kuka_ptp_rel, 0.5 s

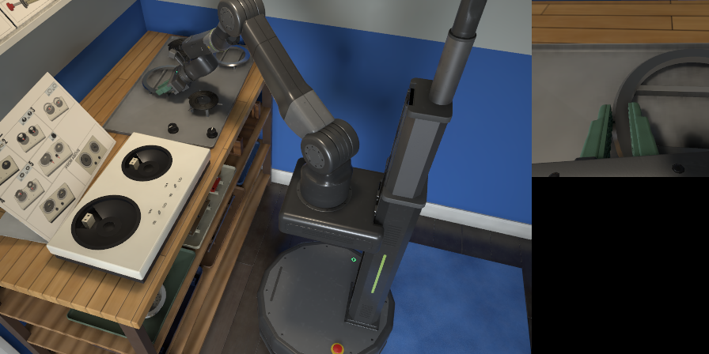R joints 33 62 58 73 36 83, 758 -313 34, 80 15 -57, 18 -98 0, 16. Torso joints 487. Base. Camera 3 861 1016, 19 -65 -74, -96 -28 0

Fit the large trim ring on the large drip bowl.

PTP_REL {A1 -1.21, A2 -6.42, A3 2.43, A4 -5.01, A5 0.33, A6 6.94}
GRIP(0.4)
